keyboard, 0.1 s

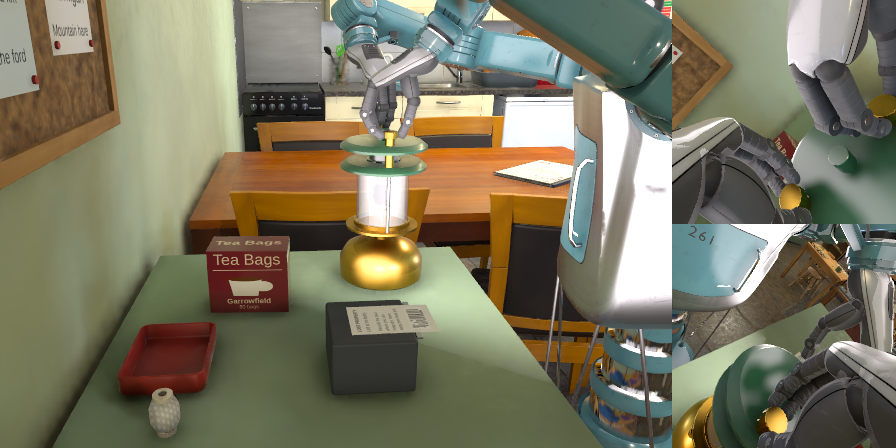R 78 154 1054, -1 100 2, 30 2 -95, 21, tips 14 30 124, 24 66 125, 6 66 125. L 92 155 937, 0 100 0, 100 0 4, 22, tips 16 -29 124, 24 -65 125, 6 -65 125. Base. Camera 441, 0 32 95, 100 0 0

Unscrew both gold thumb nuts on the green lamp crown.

R> e13 z2 index 0 1 0 L> e13 z3
